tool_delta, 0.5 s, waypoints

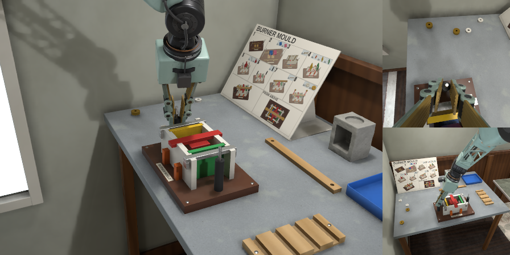R -38 460 980, -8 91 40, 98 0 18, 19. Base. Camera 571, 0 45 89, 100 0 0

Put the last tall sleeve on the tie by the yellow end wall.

R500500500500500500514
